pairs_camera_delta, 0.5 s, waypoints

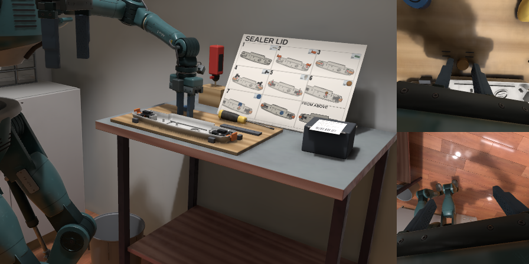R -212 -125 695, -4 95 30, -12 29 -95, 110. L -43 -62 1368, -4 95 30, 69 24 -68, 36. Base. Camera 384, 4 -95 -30

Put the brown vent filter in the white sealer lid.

R: position x=+0 y=+0 z=+0 | L: position x=+0 y=+5 z=+2 rotation rx=+0.0 ry=+0.0 rz=-0.1 grip=-3 | base forward=+0 left=+0 turn_left=+0.0
